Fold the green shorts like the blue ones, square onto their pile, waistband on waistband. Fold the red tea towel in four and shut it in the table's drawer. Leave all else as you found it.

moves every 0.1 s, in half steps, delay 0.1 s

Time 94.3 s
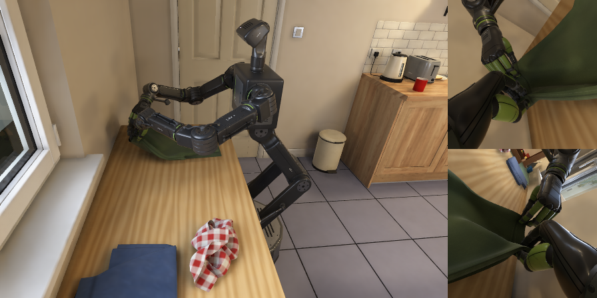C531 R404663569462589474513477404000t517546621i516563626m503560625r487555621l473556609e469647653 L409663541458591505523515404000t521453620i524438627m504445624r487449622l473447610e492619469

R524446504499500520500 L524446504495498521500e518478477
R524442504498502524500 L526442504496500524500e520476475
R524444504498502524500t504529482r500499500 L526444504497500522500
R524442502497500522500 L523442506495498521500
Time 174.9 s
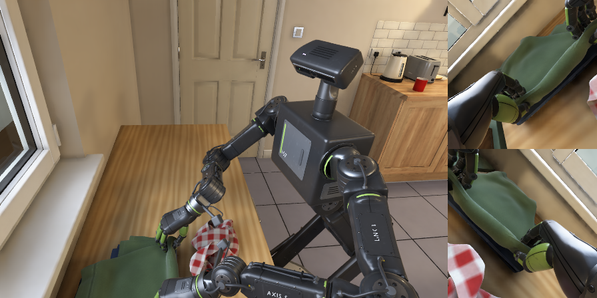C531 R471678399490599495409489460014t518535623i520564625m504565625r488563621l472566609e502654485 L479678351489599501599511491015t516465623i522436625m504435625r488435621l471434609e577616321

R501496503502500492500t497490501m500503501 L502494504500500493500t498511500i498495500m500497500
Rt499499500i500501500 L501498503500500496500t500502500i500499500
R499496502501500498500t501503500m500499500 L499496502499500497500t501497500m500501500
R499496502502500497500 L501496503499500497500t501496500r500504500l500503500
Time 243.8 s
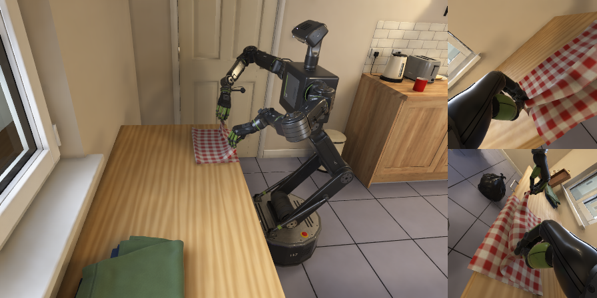C531 R513673627484597484508485401000t514557617i522546622m503559627r487549622l472552609e552599717 L525673551474597499596526505000t512447619i521446625m504441626r488450622l472448609e573612480

R522536503e502518502 L520536503
R514524502e498506500 L514524502
R508512501 L508512499
hold
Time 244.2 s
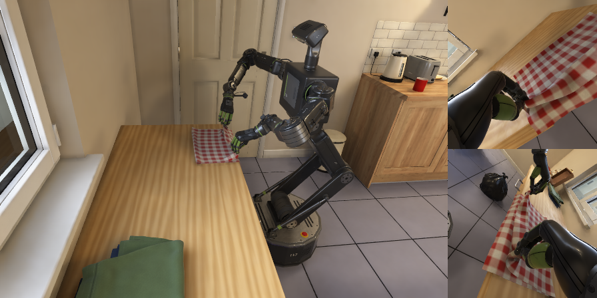C531 R516679627483597483508485402000t514557617i522546622m503559627r487549622l472552609e552601717 L528679552474597498596526505000t512447619i521446625m504441626r488450622l472448609e573615481

L502500500
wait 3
R500498500
R498500500 L500498498
hold
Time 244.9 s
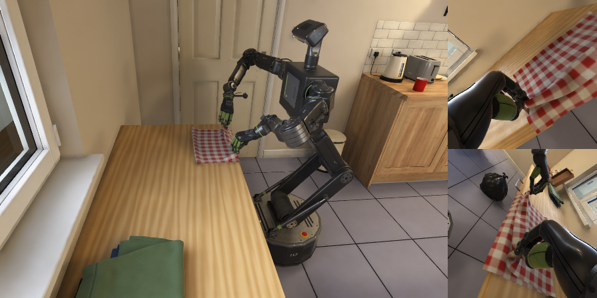C531 R516679627484597484508485401000t514557617i522546622m503559627r487549622l472552609e552601717 L528679552474597499596526505000t512447619i521446625m504441626r488450622l472448609e573616481

R502498498
hold
hold
hold
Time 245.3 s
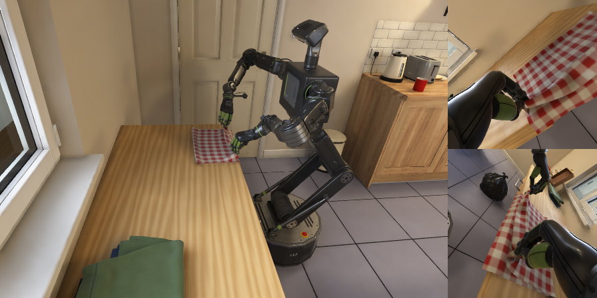C531 R516679627484597484508485401000t514557617i522546622m503559627r487549622l472552609e552601717 L528679552474597499596526505000t512447619i521446625m504441626r488450622l472448609e573616481

R494488499500500502500 L494488499
R486474498499500504500 L486476498500500502500
R478462499499500506500 L479464495
R472452498499502506500 L473454494499500504500e498466498
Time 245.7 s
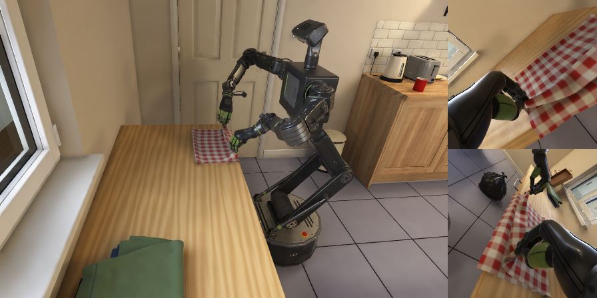C531 R513675627481597483508484402000t514557617i522546622m503559627r487549622l472552609e552600717 L525675551473596498596527505000t512447619i521446625m504441626r488450622l472448609e573613480

R470448497499502508500 L469448493
R468448497499502508500 L468448495499500504500
R468448497499502508500 L469448493499500506500
R468452497499500508500 L467452493499500506500
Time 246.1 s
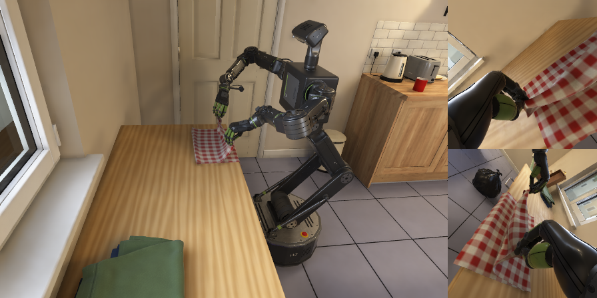C531 R505664626475595483508484402000t514557617i522546622m503559627r487549622l472552609e552597717 L518664550470595498595530505000t512447619i521446625m504441626r488450622l472448609e574606479

R464454494498500510500 L465454492501500508500
R461458494498502512500 L461456494500500510500e500476500
R460458496498502514500 L459460491498500510500
R460458498498500512500 L461460494498500510500
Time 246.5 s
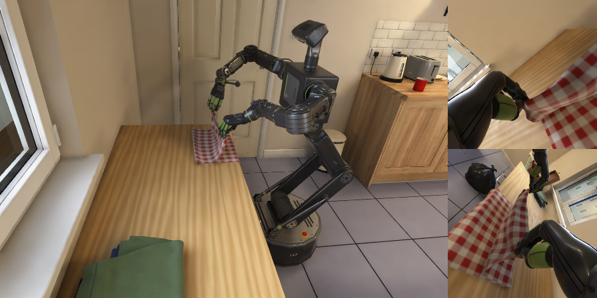C531 R496654625467593481508483402000t514557617i522546622m503559627r487549622l472552609e551595716 L508654548464593498593536505000t512447619i521446625m504441626r488450622l472448609e574601480

R460458496498500512500 L461460494500500510500
R459460493498502512500 L459458491500500510500
R458458495498502514500 L461458492500500512500
R460458496498500514500 L461458494500500512500e495484505
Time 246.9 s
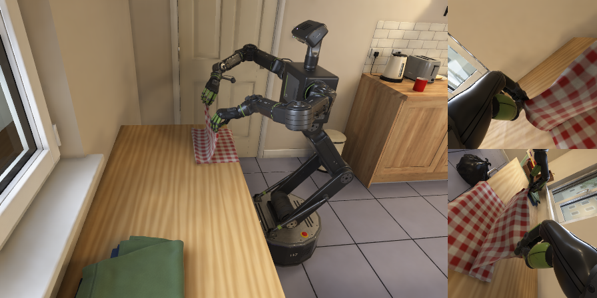C531 R486646624459589480509483402000t514557617i522546622m503559627r487549622l472552609e549593714 L499646547457590498590543505000t512447619i521446625m504441626r488450622l472448609e574598480

R458464495498500512500 L459464493498500510500
R456472495498502512500 L455472493498500510500m501514493
R451478492498502514500 L449476492500500512500
R447482491498502514500 L447482491500500512500
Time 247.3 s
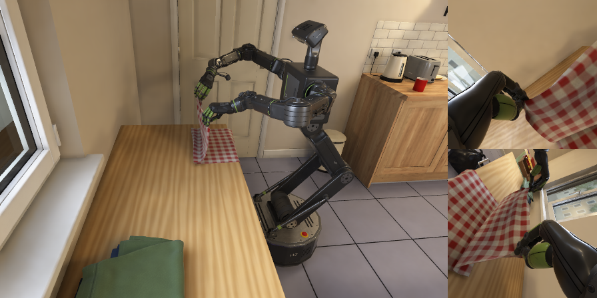C531 R475639623451585479510482402000t514557617i522546622m503559627r487549622l472552609e545593711 L488639545450587497587550505000t512447619i521446625m504441626r488450622l472448609e572597482

R447482491496502514500 L449482492500500512500e484500512
R449484492496502514500 L449484492500500514500e484502512
R450496494498500514500 L451496492500500514500e482512513
R452510494498500514500 L453510492500500512500
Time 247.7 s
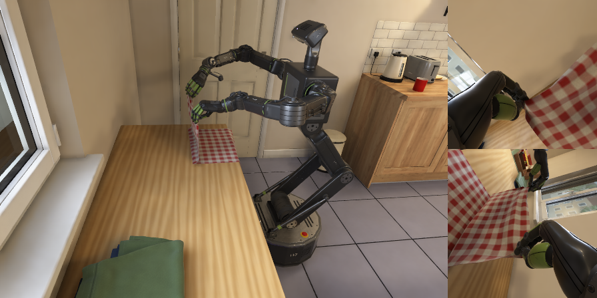C531 R463637621443579478511481403000t514557617i522546622m503559627r487549622l472552609e540595706 L475637543442582497582558504000t512447619i521446625m504441626r488450622l472448609e568598484

R462514494498502512500 L462514494501500508500
R477512494498500510500 L474512496499500506500
R490504498499500506500 L488504496
hold
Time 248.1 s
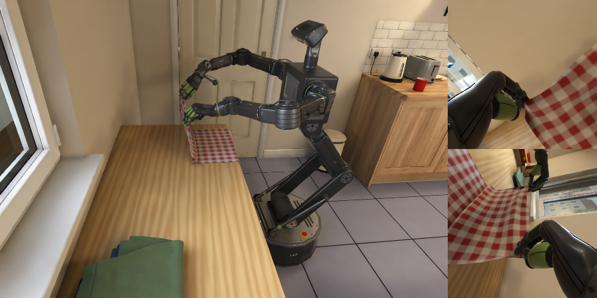C531 R456640620438575477512480403000t514557617i522546622m503559627r487549622l472552609e538599703 L468640542439579496579561504000t512447619i521446625m504441626r488450622l472448609e565601486

L504496501502500502500
hold
hold
hold
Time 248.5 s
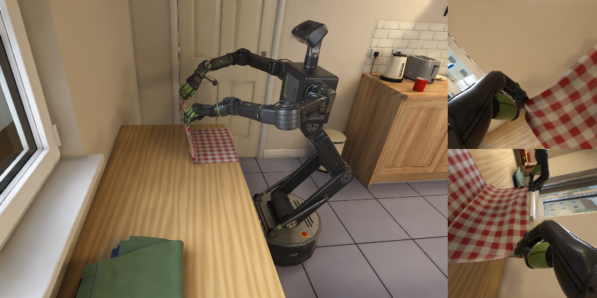C531 R456640620438575477512480403000t514557617i522546622m503559627r487549622l472552609e538599703 L469639542438579497579562504000t512447619i521446625m504441626r488450622l472448609e565601486

hold
hold
hold
hold
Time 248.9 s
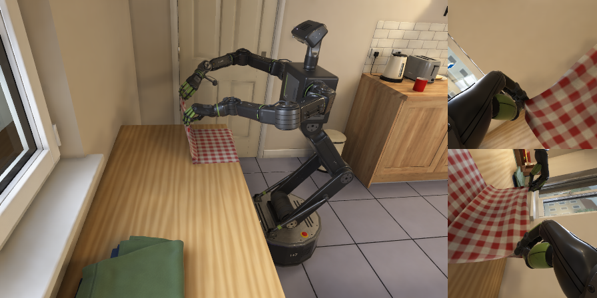C531 R456640620438575477512480403000t514557617i522546622m503559627r487549622l472552609e538599703 L469639542438579497579562504000t512447619i521446625m504441626r488450622l472448609e565601486

hold
hold
hold
hold
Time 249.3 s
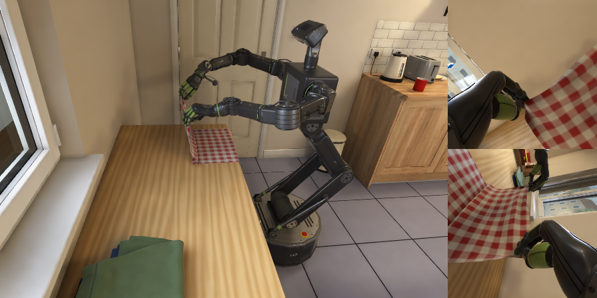C531 R456640620438575477512480403000t514557617i522546622m503559627r487549622l472552609e538599703 L469640542438579497579562504000t512447619i521446625m504441626r488450622l472448609e565601486

R494490499 L496492499
R486484498 L488484498
R481478495 L478476497
R474472496 L472472496
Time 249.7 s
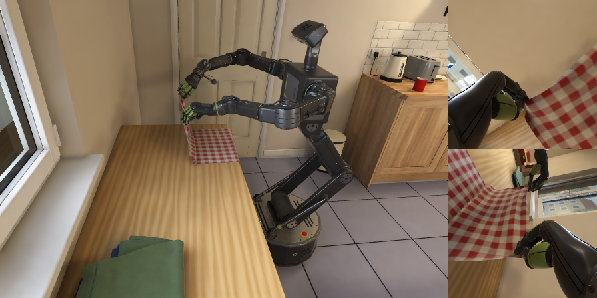C531 R453637620438575477512480403000t514557617i522546622m503559627r487549622l472552609e536598701 L466637542438579497579562504000t512447619i521446625m504441626r488450622l472448609e564600487

R472468496 L472470496
R472470496 L473472494e488480514
R474476496 L474476496
R476486496 L476486496
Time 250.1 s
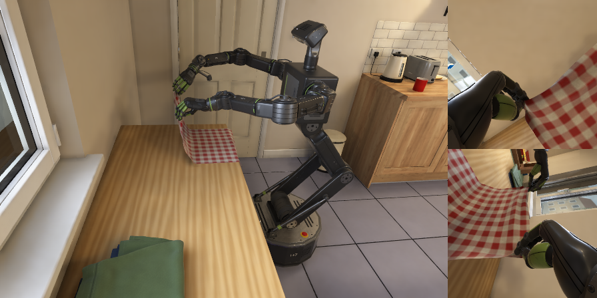C531 R446631619438575477512480403000t514557617i522546622m503559627r487549622l472552609e533597696 L459632541439579497579562504000t512447619i521446625m504441626r488450622l472448609e562597489

R480506497 L482506497
R486526498 L488526498
R498536500 L498534498
R508534501 L510534500
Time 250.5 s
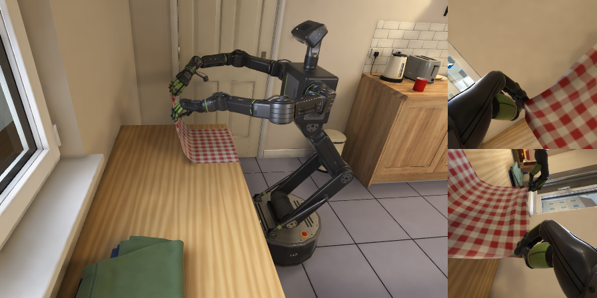C531 R443636618438575477512480403000t514557617i522546622m503559627r487549622l472552609e531600693 L456636540439579497579561504000t512447619i521446625m504441626r488450622l472448609e560600491

R518534503 L518534501
R524532502 L524532504
R528528502 L528528502e505512495
R530524505 L532524503500500498500
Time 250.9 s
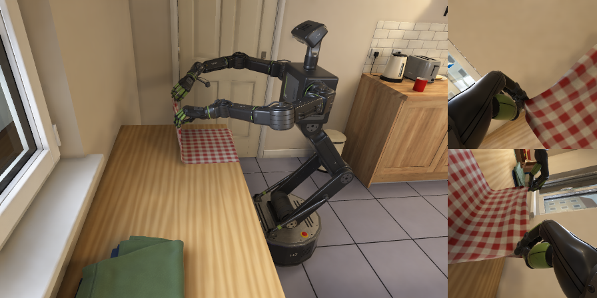C531 R447644619437575477512480403000t514557617i522546622m503559627r487549622l472552609e533603697 L460644541438579497579562504000t512447619i521446625m504441626r488450622l472448609e562604489

R536520506502498498500 L536518506
R539516506 L540518504500500498500
R540510504500500498500 L538512504500500498500
R540512504500500498500 L540514504501500496500
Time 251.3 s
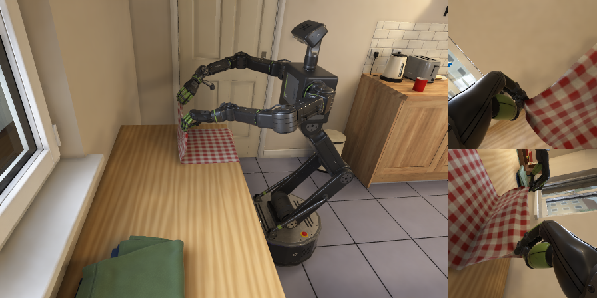C531 R455648620439576477513481403000t514557617i522546622m503559627r487549622l472552609e537603702 L468648542440580497580560504000t512447619i521446625m504441626r488450622l472448609e565606487

R540512504 L540514504
R540514504500498498500 L539514506498500498500e509502491
R540514504 L538512504499500496500e509498491
R540514504502500498500 L538512504501500496500e509504493
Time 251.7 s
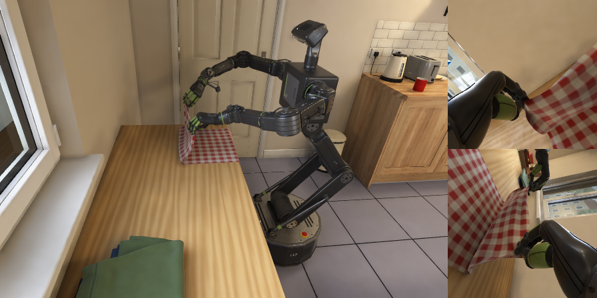C531 R464651621439576477513481403000t514557617i522546622m503559627r487549622l472552609e541602707 L477651543442581497581558504000t512447619i521446625m504441626r488450622l472448609e567607484

R538514504503500496500 L540514504501500496500e509504493
R538512504501498496500 L538516504501500496500
R538516504501498494500 L536516506501500494500
R536516506501500494500 L536516506501500494500
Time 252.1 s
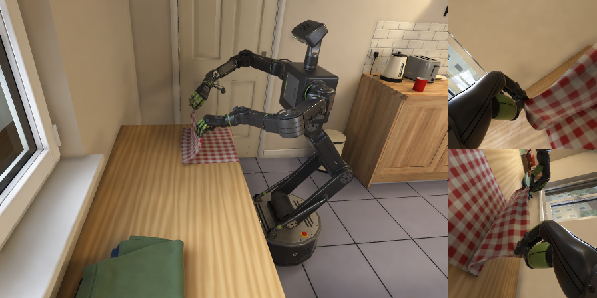C531 R472655622442578478513482403000t514557617i522546622m503559627r487549622l472552609e544601710 L485655544445583497583555505000t512447619i521446625m504441626r488450622l472448609e569608483

R536516506501500494500 L538516504499500494500
R538516504e509490508 L538518504499500494500
R538516504501498496500e507490505 L538518504501500492500
R538516504501498494500e509496508 L538516504501500492500
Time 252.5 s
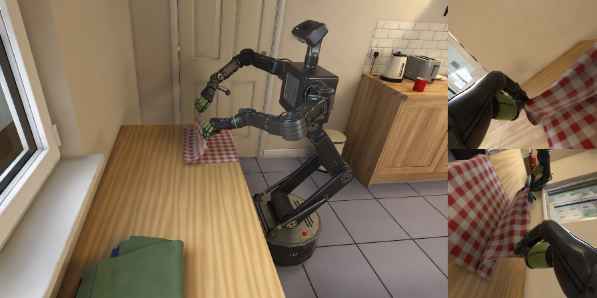C531 R480659624445580478513482402000t514557617i522546622m503559627r487549622l472552609e546599713 L493659546449586497586551505000t512447619i521446625m504441626r488450622l472448609e571610481

R538518504503500494500e511500510 L536516504501500494500
R536516504503500494500e511498510 L536516506501500494500
R536518504501498494500e509500508 L536520506499500494500
R536518504501498496500e509500508 L536520504499500494500
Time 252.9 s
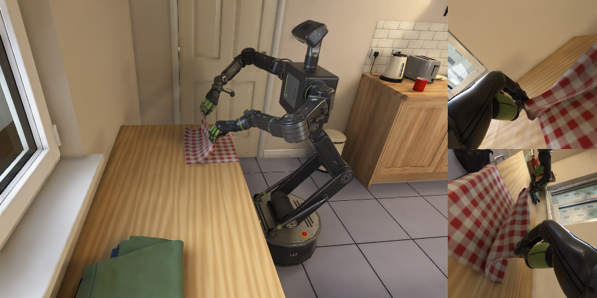C531 R488664625449583479513483402000t514557617i522546622m503559627r487549622l472552609e549599715 L501664547453588497588547505000t512447619i521446625m504441626r488450622l472448609e573612480

R536520504501500496500 L534520503501500492500
R536522504501500496500 L534520503501500492500
R536522504501498496500 L534522505499500494500e500504498
R534520505501498496500 L534522505499500494500
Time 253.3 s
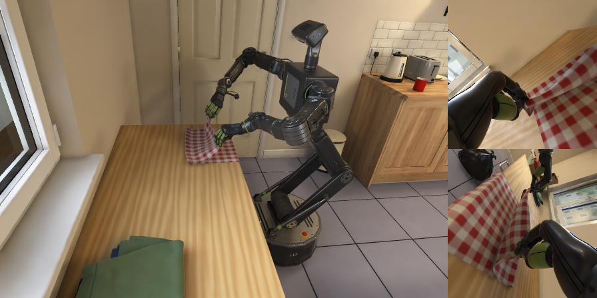C531 R495669626451585479513483402000t514557617i522546622m503559627r487549622l472552609e551599717 L508669548458591498591542505000t512447619i521446625m504441626r488450622l472448609e574613480

R534522505503500496500 L534520505501500494500
R536524504503500496500 L536524504501500492500
R536522502501498496500e509514508 L534522503501500492500
R536520504501498496500e514522512 L534522503501500494500
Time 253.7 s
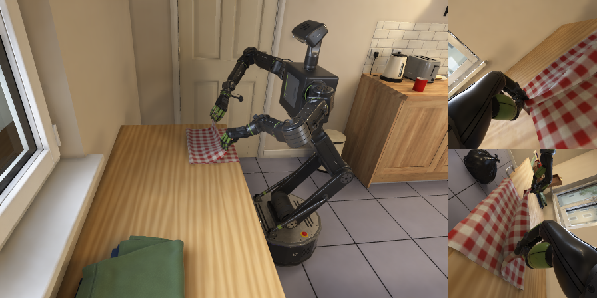C531 R503675627454586479513484402000t514557617i522546622m503559627r487549622l472552609e552600718 L516674549463593498593537505000t512447619i521446625m504441626r488450622l472448609e575616480

R534520505501500496500e513518510 L534520505499500496500
R534520503501500496500e509512508 L536520506499500496500
R536522504501500496500e509514508 L536522504501500496500
R534518503501500496500e513516510 L534520503501500496500
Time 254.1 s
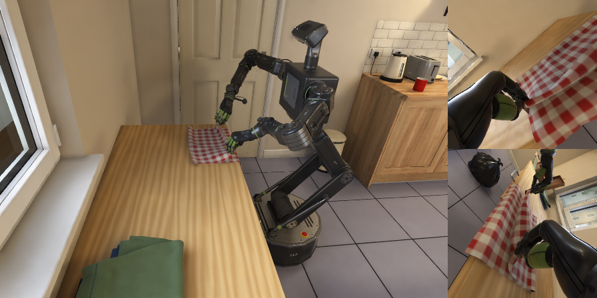C531 R510679628456588480513484402000t514557617i522546622m503559627r487549622l472552609e555603720 L523679550466594498594534505000t512447619i521446625m504441626r488450622l472448609e576619480

R528516502e511514510 L526516502
R522510501500500498500e507510505 L520510503500500498500
R512504500e506506503 L512504502e500502500
Le498496502
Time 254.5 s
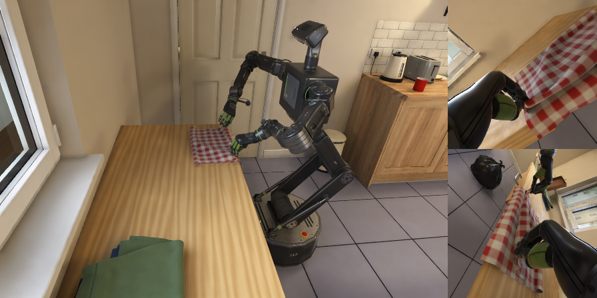C531 R515682629458588480513484402000t514557617i522546622m503559627r487549622l472552609e557606721 L527682551468595498594532505000t512447619i521446625m504441626r488450622l472448609e576621480

hold
hold
R502498500
hold
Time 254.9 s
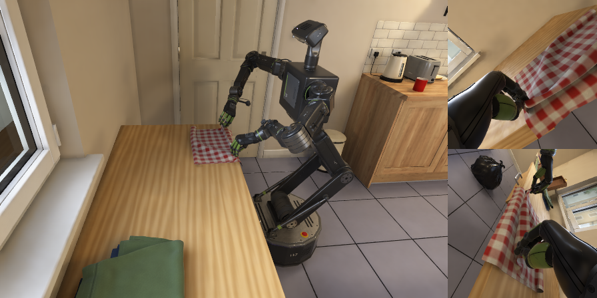C531 R514682629458589480513484402000t514557617i522546622m503559627r487549622l472552609e557606721 L527682551468595498594532505000t512447619i521446625m504441626r488450622l472448609e576621480

hold
hold
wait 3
R506500501 L504500499
R510502502500500498500e509510506 L508502499500500498500
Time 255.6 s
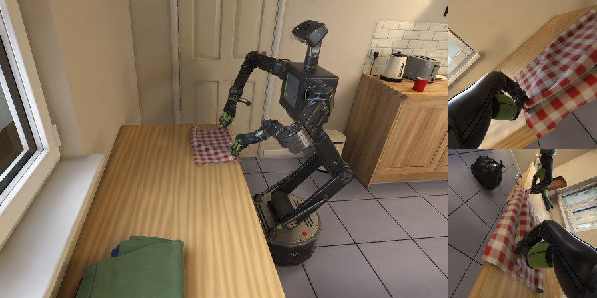C531 R515682629458588480513484402000t514557617i522546622m503559627r487549622l472552609e557606721 L527682551468595498594533505000t512447619i521446625m504441626r488450622l472448609e576621480

R514506500e509514506 L512506500
R518508501500500498500e509512506 L514506502500500498500
R518506501501500496500e508512503 L514508502501500496500
R518506503 L514508502
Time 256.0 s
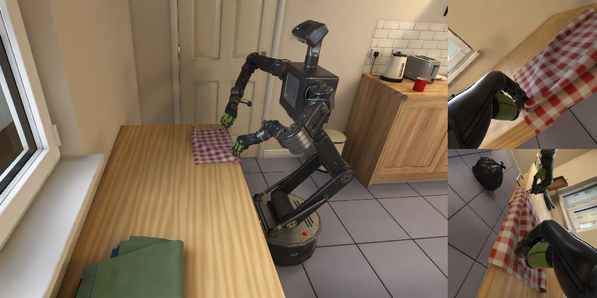C531 R518684629460590480512484402000t514557617i522546622m503559627r487549622l472552609e559609722 L530684551470595499595530505000t512446618i521446625m504441626r488450622l472448609e576622480

R518506503500500498500 L514506500499500496500
R518506501501500496500 L514506500
R518506501501500496500 L514506500501500496500
R518506501501500496500 L514506502
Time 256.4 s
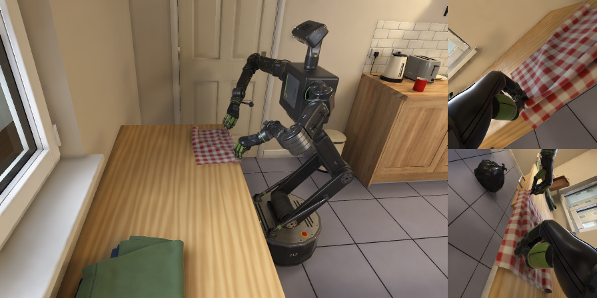C531 R521686630462591480512484402000t514557617i522546622m503559627r487549622l472552609e561610723 L533686551473596499596527505000t512446618i521446625m504441626r488450622l472448609e577623480

R516504501 L512504502500500498500
R512502502500500498500 L510502502500500498500
L506500501500500498500
L504498499
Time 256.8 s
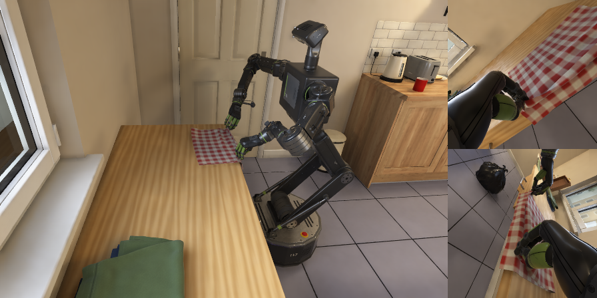C531 R524687630464591480511483402000t514557617i522546622m503559627r487549622l472552609e562610724 L535687552474597499596526505000t512446618i521446625m504441626r488450622l472448609e577624480

hold
R502498498
hold
hold
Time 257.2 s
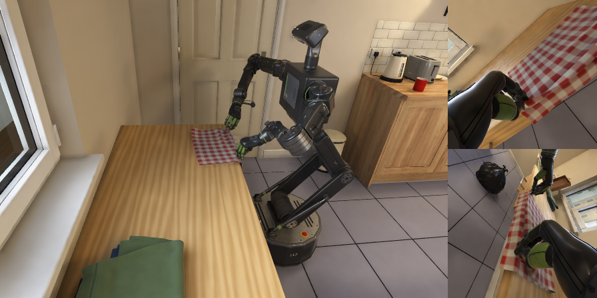C531 R524687630464591481511484402000t514557617i522546622m503559627r487549622l472552609e561610724 L535687552474597499597526505000t512446618i521446625m504441626r488450622l472448609e577624480

R502498500
hold
hold
hold
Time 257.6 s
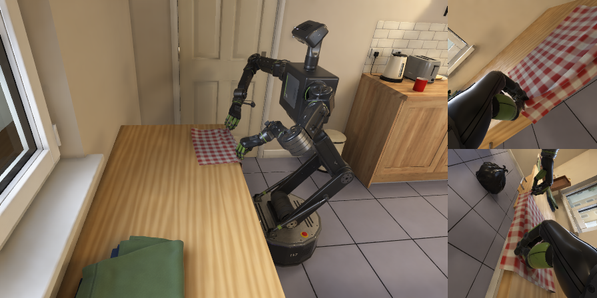C531 R524687630464591481511484402000t514557617i522546622m503559627r487549622l472552609e562610724 L535687552474597499596526505000t512446618i521446625m504441626r488450622l472448609e577624480

hold
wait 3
Rt505514491i497492495m502486493r500501500l500501500 Lt507482489i498518491m501513494r500499500l500499500
Rt503499500i498500499m501492496r500505500l500504500 Lt505498499i499508496m500507497r500496500l500495500
Rt502483506i500508502m501498498r500508500l501506500 Lt503514505i498499500m500503499r500493500l500493500
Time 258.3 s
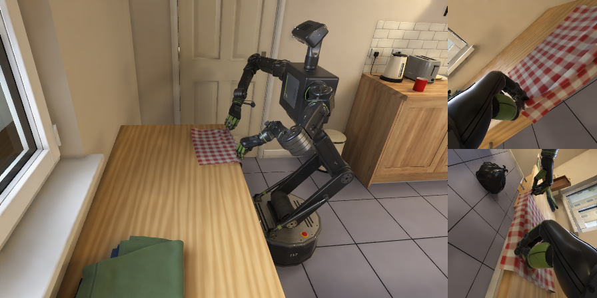C531 R524687630464591481511484402000t513557617i520547622m503559627r487550622l472552609e562610724 L535687552474597499596526505000t512447619i525447625m504440627r488449622l472448609e577624480

Rt503479508i501511504m501499499r500508500l500506500 Lt502518506i497495501m500502499r500493500
Rt504475509m501498498r500506500l500505500 Lt504520507i498495501l500495500
Rt505472508i500511503m501498497r500504500l500505500 Lt506518505i498496500m501501498r500497500
Rt507471506i500511502m501500497r500504500l500505500 Lt502509501i499495500m500497499r500496500l500495500
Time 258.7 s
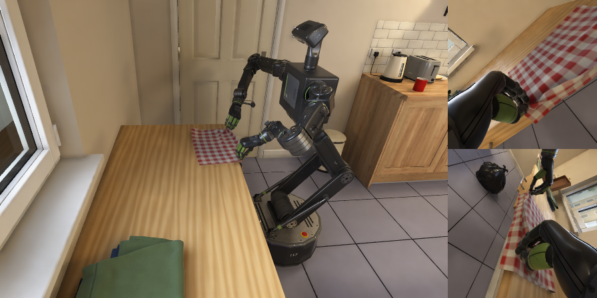C531 R524687630464591481511484402001t513541623i521555625m504559626r487559622l472559609e562610724 L535687552474597499596526505007t515464625i521442626m504442626r488442622l472440609e577624480

Rt501493500m500503499l500504500 Lt500502500i500497500
Rt499503499m500503501 Lt499499499
Ri500502500m500503501r500502500l500502500 Lt499499499i501499499m500498500r500498500l500498500
Rt499504499m500502501l500502500 Li500498500m500498501l500498500
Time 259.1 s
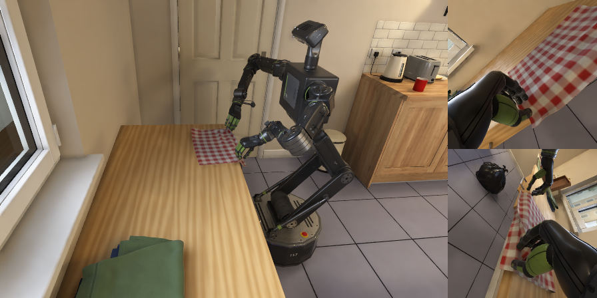C531 R524687630464591481511484402018t516528625i521562625m504561625r487562622l472564609e562610724 L535687552474597499597526505015t516469625i521439626m504439625r488438622l472436609e577624480

Rt499500499i500502500m500503500r500503500l500503500 L502498500500500498500t500501500i500498500m500498501r500498500l500498500
Rt499499500i500502500 L504498501t500502500i500498500m500497500r500498500l500498500
Rt500497500i500503500m500503500r500503500l500503500 L504498501500500498500t500502500i500498500r500498500l500498500
R502496500500500498500t500497500i500503500m500503500r500503500l500503500 L506500501501500496500t500504500i500496500m500496500r500496500l500497500
